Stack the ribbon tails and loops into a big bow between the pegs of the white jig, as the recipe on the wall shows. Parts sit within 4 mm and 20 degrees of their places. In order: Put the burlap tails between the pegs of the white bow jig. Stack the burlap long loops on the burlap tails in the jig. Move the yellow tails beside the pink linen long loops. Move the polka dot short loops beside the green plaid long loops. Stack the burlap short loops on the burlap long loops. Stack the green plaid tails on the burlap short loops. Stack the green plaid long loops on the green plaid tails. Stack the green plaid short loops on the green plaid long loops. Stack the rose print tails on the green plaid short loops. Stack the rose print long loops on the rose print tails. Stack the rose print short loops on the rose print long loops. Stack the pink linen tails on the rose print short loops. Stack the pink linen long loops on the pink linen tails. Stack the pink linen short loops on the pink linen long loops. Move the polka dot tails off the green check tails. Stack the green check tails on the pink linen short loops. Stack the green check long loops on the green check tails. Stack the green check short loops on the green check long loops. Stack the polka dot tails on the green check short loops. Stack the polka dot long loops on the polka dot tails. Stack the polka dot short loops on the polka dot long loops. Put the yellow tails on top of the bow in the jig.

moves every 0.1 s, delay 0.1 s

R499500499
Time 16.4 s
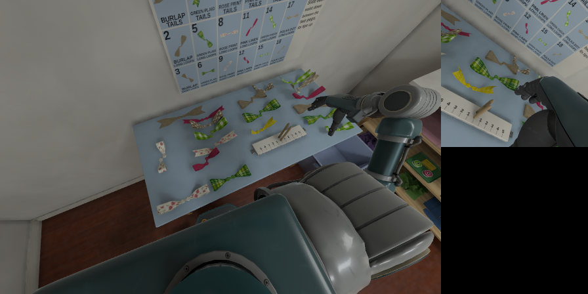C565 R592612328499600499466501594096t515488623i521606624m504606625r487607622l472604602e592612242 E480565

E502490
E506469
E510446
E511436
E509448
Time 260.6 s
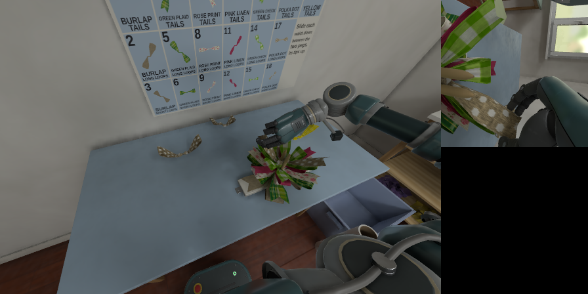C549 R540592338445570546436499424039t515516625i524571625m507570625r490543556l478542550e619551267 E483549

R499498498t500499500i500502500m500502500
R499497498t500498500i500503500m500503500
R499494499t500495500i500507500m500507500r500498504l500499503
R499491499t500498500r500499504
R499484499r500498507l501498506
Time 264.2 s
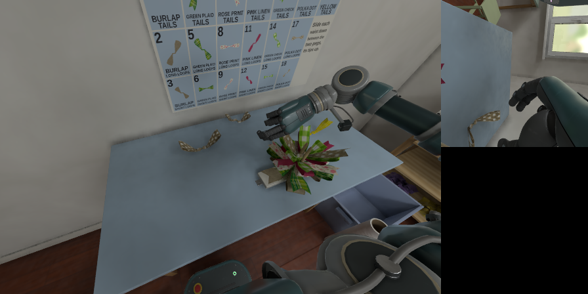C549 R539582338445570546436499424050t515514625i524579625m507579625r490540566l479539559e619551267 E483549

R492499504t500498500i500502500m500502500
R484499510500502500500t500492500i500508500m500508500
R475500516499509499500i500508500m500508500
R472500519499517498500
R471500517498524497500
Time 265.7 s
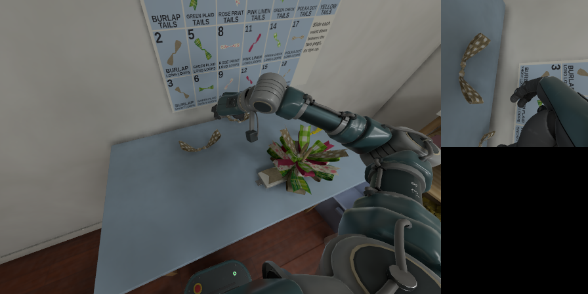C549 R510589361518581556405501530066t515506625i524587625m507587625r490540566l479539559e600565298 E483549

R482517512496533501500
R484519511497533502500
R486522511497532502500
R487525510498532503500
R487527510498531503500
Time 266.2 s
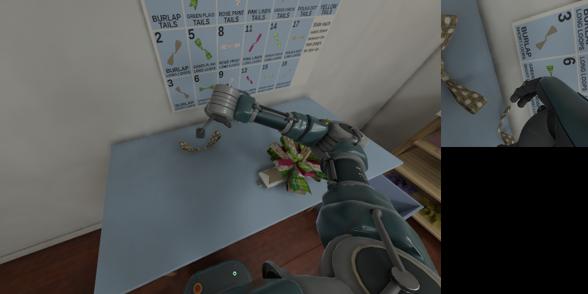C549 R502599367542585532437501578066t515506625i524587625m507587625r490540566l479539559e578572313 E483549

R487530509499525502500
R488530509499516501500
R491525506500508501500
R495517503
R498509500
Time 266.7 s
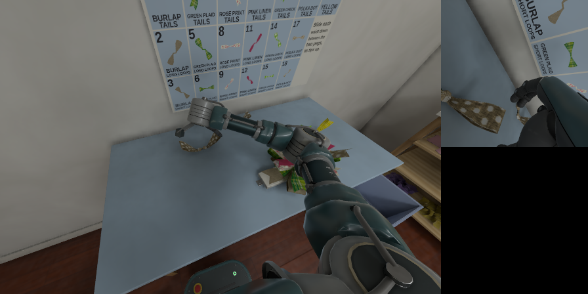C549 R497613371547587516465501594066t515506625i524587625m507587625r490540566l479539559e562581317 E483549

hold
hold
hold
Re502490503
R499499499e502480506
R499498499e503474507
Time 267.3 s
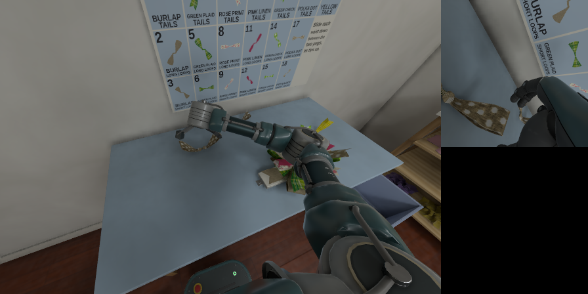C549 R497615371547587517465501594066t515506625i524587625m507587625r490540566l479539559e562580317 E483549

Re503474506
R499499498e501473506
Re501473505
Re500478504
hold
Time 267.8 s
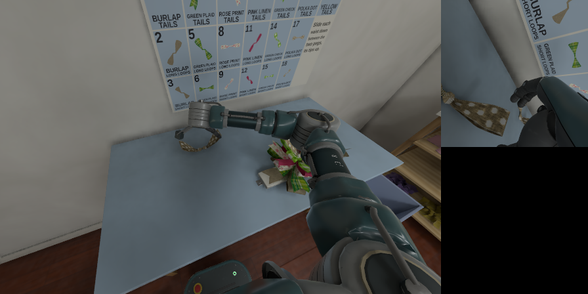C549 R497615371547587517465501594066t515506625i524587625m507587625r490540566l479539559e563567320 E483549

hold
hold
R499509500500497499500t500502500i500497500m500497500
R499518502500494499500t500504500i500495500m500495500
R500522501500495500500i500495500m500495500
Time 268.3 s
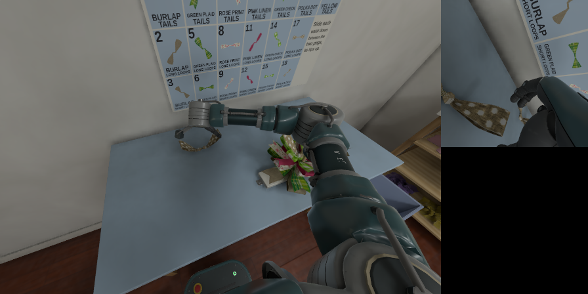C549 R497615372547587517464501593065t515507625i524587625m507587625r490540566l479539559e563564321 E483549

R500518500t500504500i500495500m500495500
R499512499500499500500t500504500i500495500m500495500
R499505499i500495500m500495500
R499501499t500504500i500495500m500495500
Rt500504500i500495500m500495500
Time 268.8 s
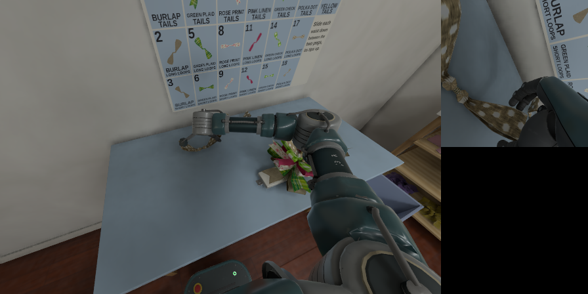C549 R497624372546587519459502591051t515513625i524578625m507578625r490540566l479539559e564568320 E483549

Rt500504500i500495500m500495500
Rt500504500i500495500m500495500
Rt500505500i500495500m500495500
Rt500500499i500495500m500495500
Rt500506499i500498499m500498499
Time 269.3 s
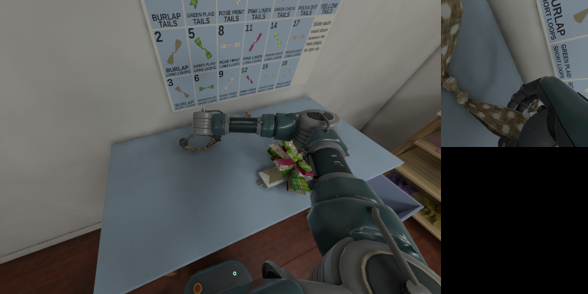C549 R497624372546587519459501591040t515517625i524572626m507571626r490540566l479539559e564568320 E483549

Rt501518496i499494498m499494497r500500497l500500498
Rt502530493i499489497m499490496
Rt503530493i498487497m499487496r500500497l501500497
Rt503529492i498485496m500486495r500500497
Rm500485495l501501498
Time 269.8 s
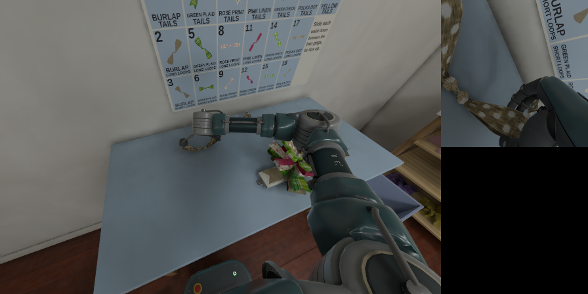C549 R497624372546587519459501591036t515520624i523571625m506571625r490540563l479539557e564568320 E483549

Rr500500497l500500498
R500494499l500500498
R501488498r500501497l500500498
R505479497
R512473495t502528492r500501498l500501498e515485497
R521466493e523481494
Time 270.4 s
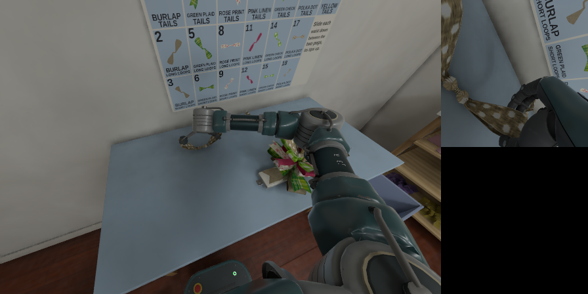C549 R498619372546587519459501591036t515520624i523571625m507571625r490541559l479540553e566566320 E483549

R528460491r500501498l500501498e527481491
R534456489e535481486
R539453488e538481482
R544454486500501500500r500502499l500501500e540481478
R547458485
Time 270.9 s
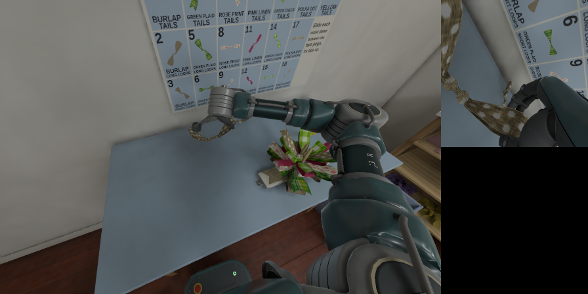C549 R513600368546587519459501591036t515520624i523571625m507571625r490542556l478541551e581557314 E483549

R550462485
R552464484500501500500
R554468484
R555470483
R556474483499501500500
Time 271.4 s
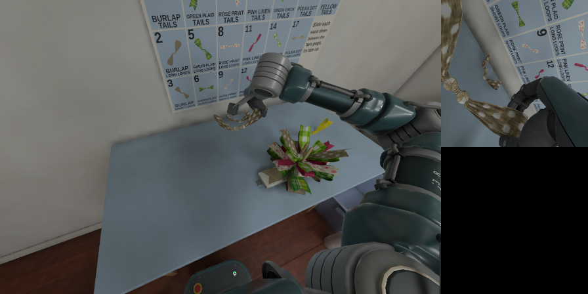C549 R540579360545587519460501592036t515520624i523571625m507571625r490543556l478542551e602550297 E483549

R557477482
R559484482500501500500
R560491482
R560504482500501500500
R557514483
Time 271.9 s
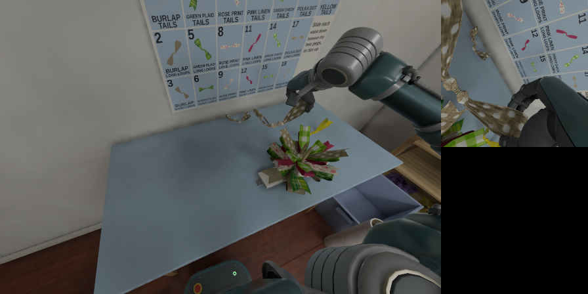C549 R570570351545588518461501592036t515520624i523571625m507571625r490543556l478542551e618551270 E483549

R547519485
R535518488
R524514492
R515510495
R507505498
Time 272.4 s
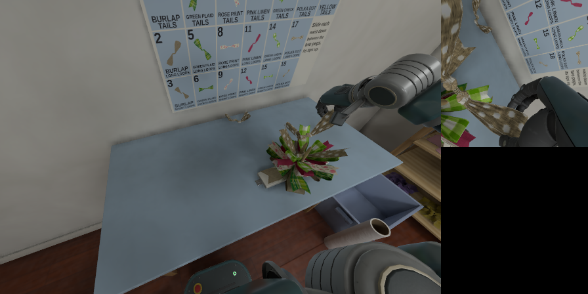C549 R593578345544588518462500593036t515520624i523571625m507571625r490543556l478542551e623552247 E483549

R502501499
hold
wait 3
R498499499
R498499500
hold
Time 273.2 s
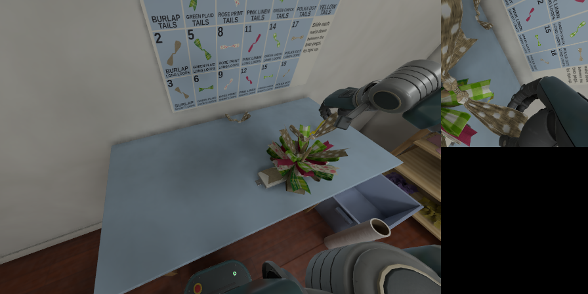C549 R595579344544588518462500593036t515520624i523571625m507571625r490543556l478542551e623552244 E483549

hold
hold
R501500497
R502500495
R504501493500501500500
R504502493
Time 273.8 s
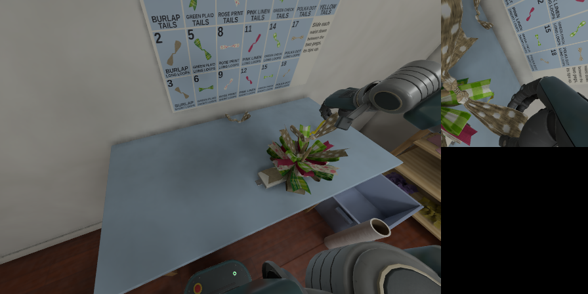C549 R596579343544588518462500593036t515520624i523571625m507571625r490543556l478542551e623552243 E483549

R504503494
R502505496
R500510498
R499515499
R499518499
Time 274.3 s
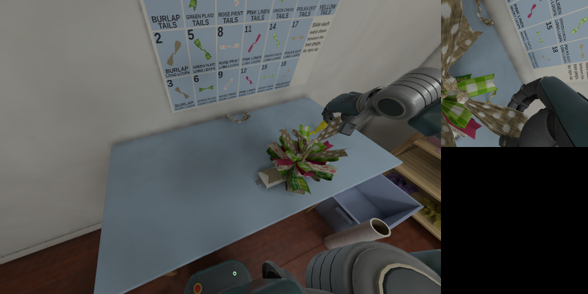C549 R597582341544588517463500593036t515520624i523571625m507571625r490543556l478542551e623552240 E483549

R499519499
R499520499
R499521499
R499518499
R499513499
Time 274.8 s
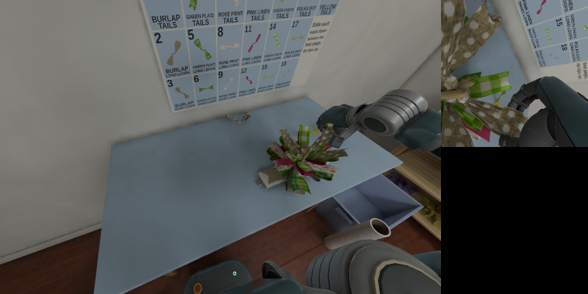C549 R597593341544588517463500593036t515520624i523571625m507571625r490543556l478542551e623551238 E483549

R499508499
R499505500
hold
hold
R499499499
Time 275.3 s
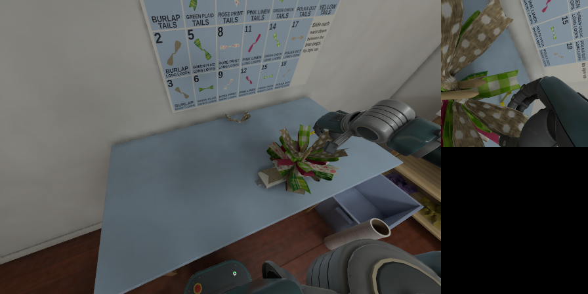C549 R597597341544588517463500593036t515520624i523571625m507571625r490543556l478542551e623551238 E483549

hold
Rt501521495i500489497m499489496
Rt500507499i500496499m500496499
R499500499t500499500i500501500m500501500
Rt500499500i499501500
Rt500499500i499502500m500502500
R499499499t500499500i500502500m500502500
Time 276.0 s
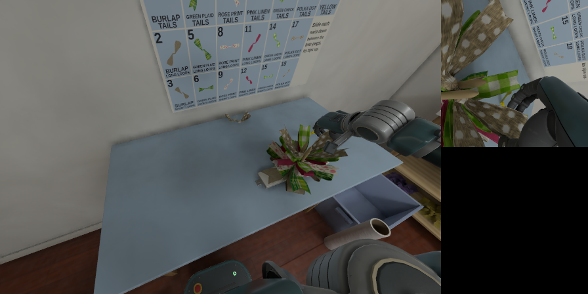C549 R597597341544588517463500593040t515517624i523572625m507572625r490543556l478542551e623551238 E483549

R499497500t500496500i500506500m500507500r500499501l500499501
R499492500t500491500i500511500m500511500r500499502l500500503
R497488501t500491500i500511500m500511500r500498506l500499504
R492483507r500499504l501498506
R486479516r500499507
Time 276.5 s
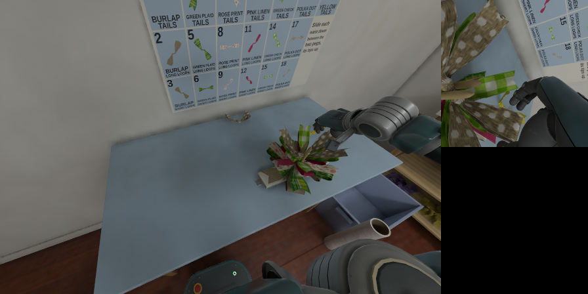C549 R597594341544588517463500593059t515509624i523583625m507583625r490542558l478541554e623551238 E483549

R478477527r500499505l500500502
R472478536499499499500r500499503l500500502
R466487543497498498500r500500502
R462499547496497497500
R462512547495496497500t500501500l501499501
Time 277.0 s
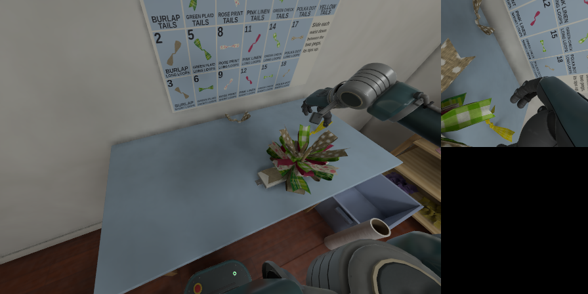C549 R586585357545588516462503592064t515507624i523586625m507586625r490540565l478540559e621552261 E483549

R463520546495496497500
R465527543496496497500e472506551
R466530542496496497500e469506547
R466531542496496497500e465507545
R466531542496496497500
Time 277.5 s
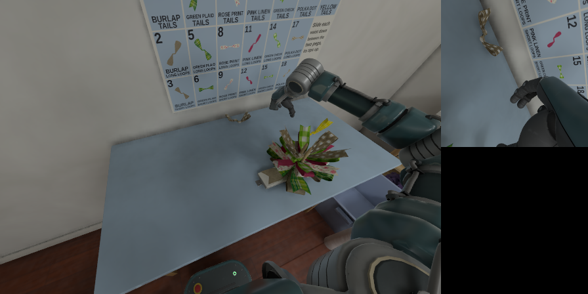C549 R568596381549586511456514589063t515507624i523586625m507586625r490540566l479539560e606555291 E483549

R466531542496496497500
R466530543496496497500
R465526544497496498500
R465523544498497498500
R470517538499498498500
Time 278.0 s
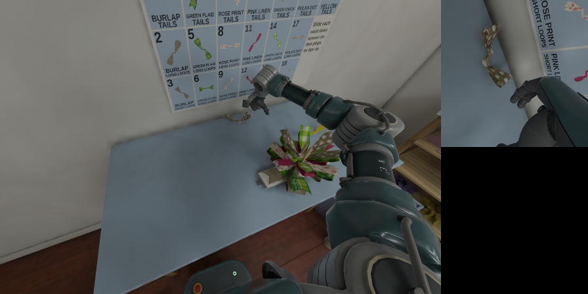C549 R551611404553585507451524584063t515507624i523586625m507586625r490540566l479539560e582560313 E483549

R477513530
R486510519
R493509510
R498505503
hold
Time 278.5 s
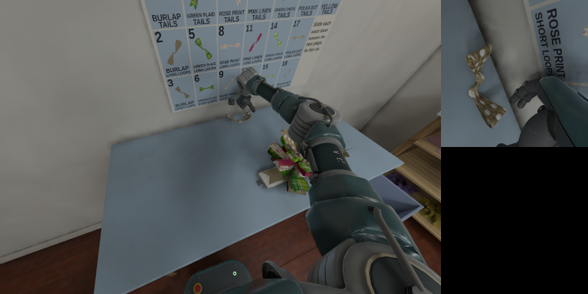C549 R540619418554584506450526583063t515507624i523586625m507586625r490540566l479539560e560563321 E483549

hold
hold
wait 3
R501498498
hold
hold
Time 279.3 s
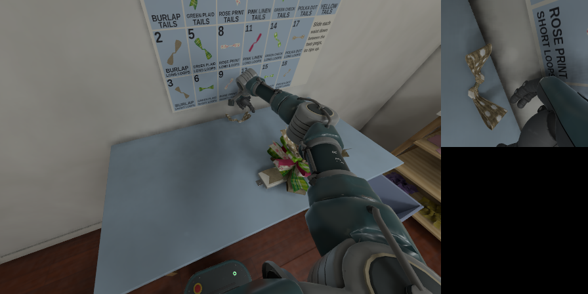C549 R540619419554584507450525583063t515507624i523586625m507586625r490540566l479539560e560564321 E483549

hold
R499508498t500505500i500495500m500495500
R499518498
R499521498t500505500i500495500m500495500e494507499
R499517498t500504500i500495500m500495500
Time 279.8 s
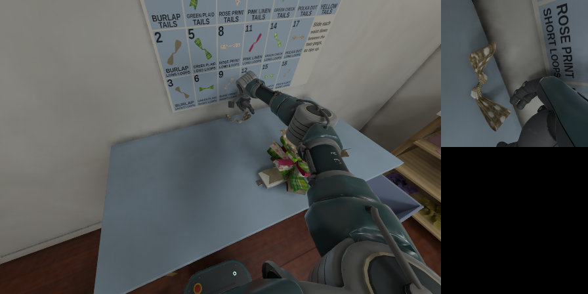C549 R541623419554584507450525583056t515511624i523582625m507582625r490540566l479539560e560565321 E483549

R499511498t500504500i500495500m500495500
R499506498t500504500i500495500m500495500
Rt500504500i500495500m500495500
R500499498t500504500i500496500m500495500
Rt500504500i500496500m500495500
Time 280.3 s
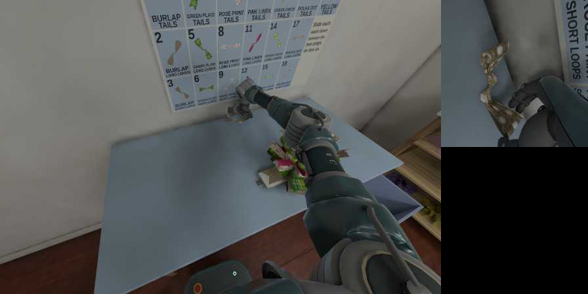C549 R540629419554584507450525583043t515517624i523575625m507575625r490540566l479539560e558567321 E483549

Rt499504500i500496500m500495500
Rt499500500i500496500m500499500
Ri500496500
Rt500506499i500499500m500496499
Rt502518496i500495498m499491497r500500497l500500498
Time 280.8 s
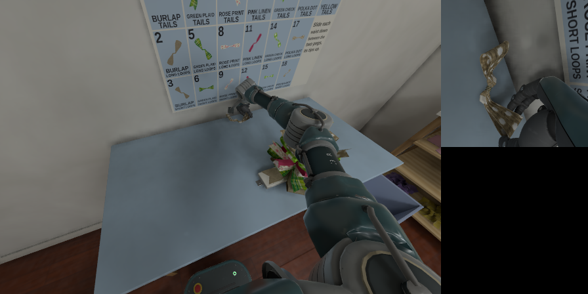C549 R540629419554584507450525583038t515518625i523570625m507571626r490540566l479539560e559567321 E483549

Rt503528493i499490497m499487495
Rt503529492i499487497m499485495l501500497
Rm499485495r499500497
Ri498487497l501501497
Rm500485494r500500497
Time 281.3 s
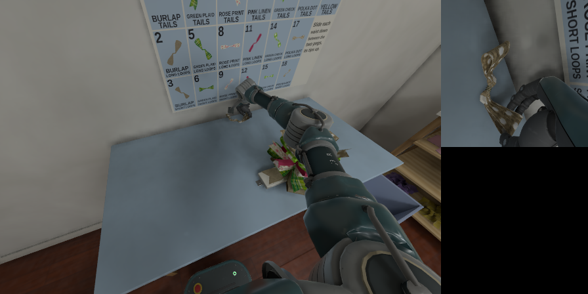C549 R541629419554584507450525583032t515522624i524569625m506570626r490540563l479539557e559567321 E483549

R499494498t502528491r500500497l500500498
R500488497l500500498
R503480493r500501497l500500498
R507474487
R513468478500498500500t503527492i499487496r500501498l500501498
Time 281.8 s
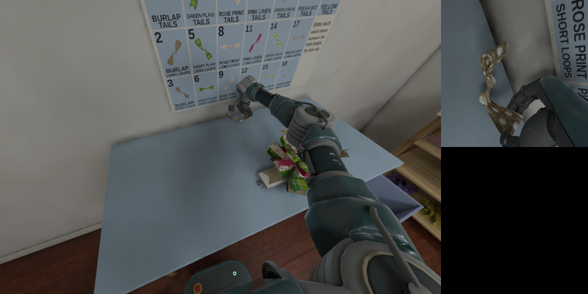C549 R541625418554584507450525583032t515522624i523569625m507570625r490540559l479540553e561565321 E483549

R517464471500494500500
R521460465501488500500
R524458460501483500500r499501499l500501499e556484469
R526457457500480501500e553483466
R526458457500478501500
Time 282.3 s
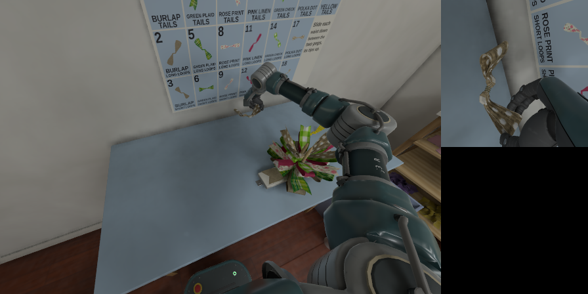C549 R550607403552584517438524574032t515522624i523568625m507570625r490542557l478541551e586559310 E483549

R526459457500477501500
R527459457501476501500
R528460456501476501500
R529462455500476501500
R530467453500477501500
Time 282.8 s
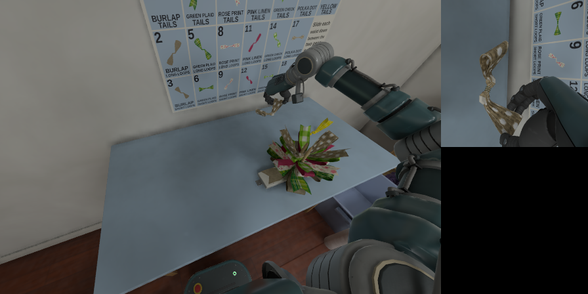C549 R563585382539584537413522543032t515522624i523568625m507570625r490542556l478541551e608553289 E483549

R531475451500477501500
R533490449500478501500
R532505450500481501500
R527516458500487501500
R520519469500493500500e509501464
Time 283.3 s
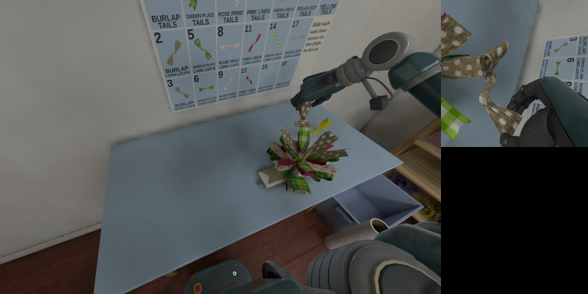C549 R579576358521584550402520507032t515522624i523568625m507570625r490542556l478541551e620551263 E483549

R512516480499497500500e505503475
R507511487
R504506493
R501501497500500500500
hold
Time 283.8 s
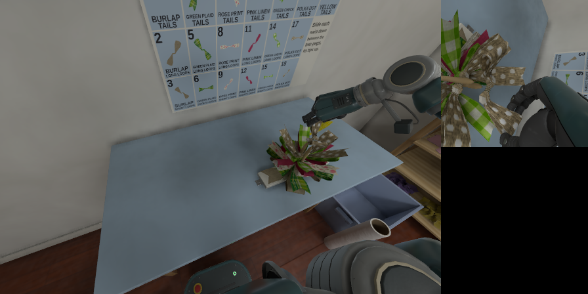C549 R585584347517585550402519501032t515522624i523568625m507570625r490542556l478541551e623552251 E483549

R499499499
hold
R499500497500501501500
R498501495500501502500
R498504495500501502500
R499507496500501501500
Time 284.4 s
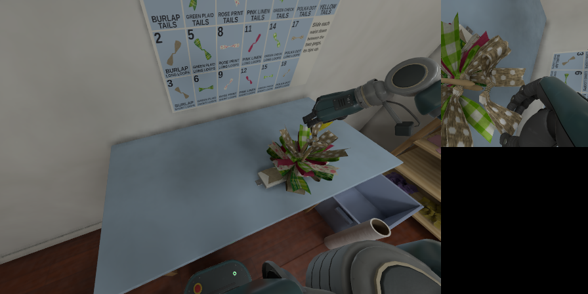C549 R585584346516585550401517502032t515522624i523568625m507570625r490542556l478541551e623552249 E483549

R499511498
R499515499
R499520499
R499522499
R499520499
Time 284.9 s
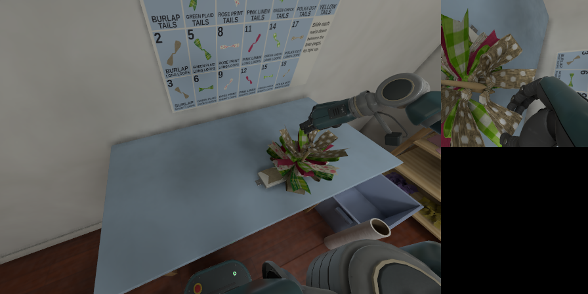C549 R585592346516585550401516503032t515522624i523568625m507570625r490542556l478541551e623551247 E483549

R499516499
R499511499
R499507498
hold
R499500499
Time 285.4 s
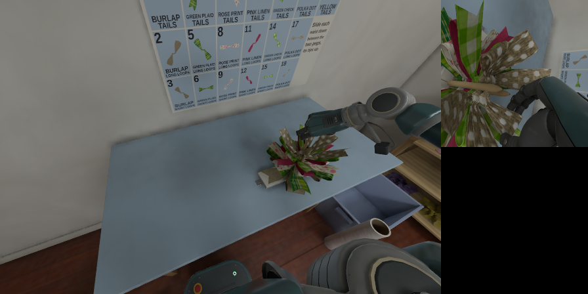C549 R585599346516585550401517503032t515522624i523568625m507570625r490542556l478541551e623551247 E483549

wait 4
R498500499
hold
hold
hold
Rt502514497i499494498m499492497
R499500499t500501500i500499500m500499500
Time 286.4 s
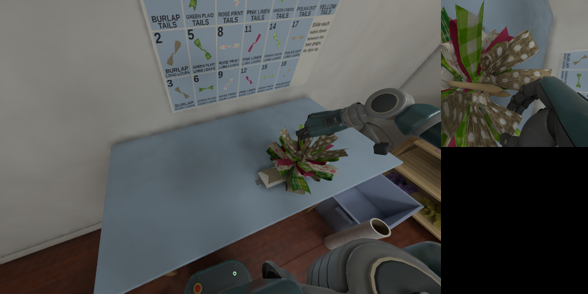C549 R585599346516585550401517503032t515522624i523568625m507570625r490542556l478541551e623551247 E483549

Rt500499500i500501500m500501500
Rt500499500i500502500m500502500
R499498499t500499500i500502500m500502500
R499496499t500498500i500503500m500502500
R499493499t500493499i500508500m500508499r500500503l500500502
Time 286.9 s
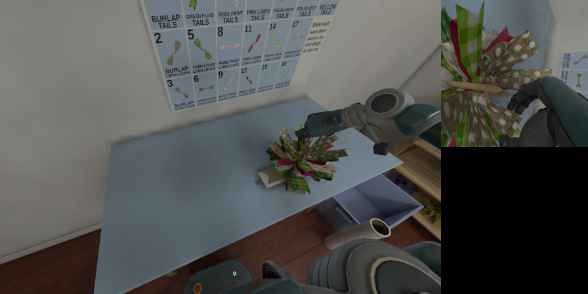C549 R585599346516585550401517503037t515519624i523571625m507572626r490542556l478541551e623551247 E483549

R500489499t500489500i500513501m500513500r500499504l500499503
R502483502t500491500i500511500m500510500r501497505l501498506
R506478507500501500500t500495500r500499505
R517483519501504501500t500499500m499501500r500500504l500500503
R528490531503508501500r500501503l500500502
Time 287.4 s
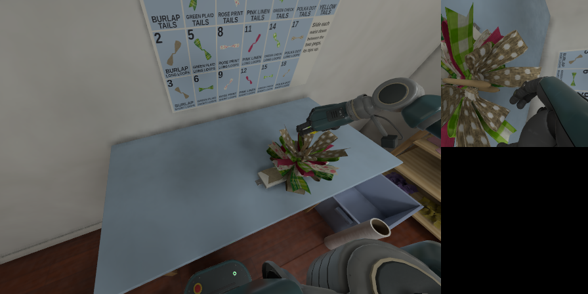C549 R586593347516585550401517503061t515509624i524584625m507584626r490540562l479539556e623551248 E483549

R534496539505514502500r500500502l500500502
R536497541507520502500r500500502
R537497541508524501500
R537497541509526501500
R537497541510526500500
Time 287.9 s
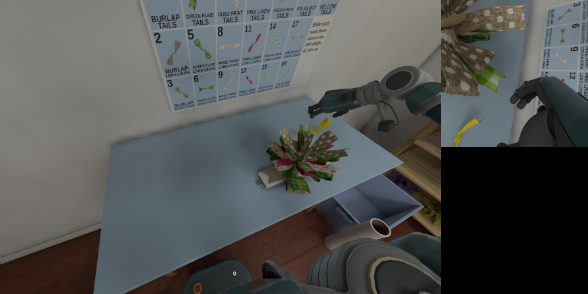C549 R604590367528581551406512531061t515509624i524585625m506585626r490540566l478540559e621551257 E483549

R538497540510526499500
R539497539510526498500
R540498537510526497500
R539506533509526496500
R536517527509526496500
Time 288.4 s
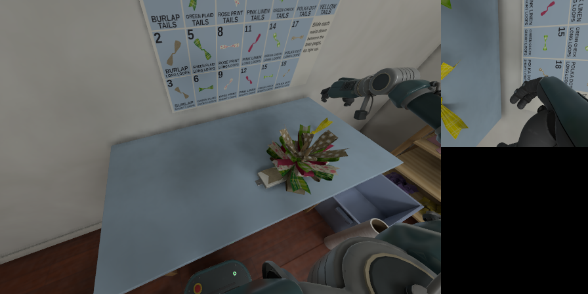C549 R627589388552572545430506572061t515509624i524585625m506585626r490540566l478540559e618553269 E483549

R525535518508524495500
R511548508507520495500
R501548502505513496500e494507514
R498540499503506498500
R498526499
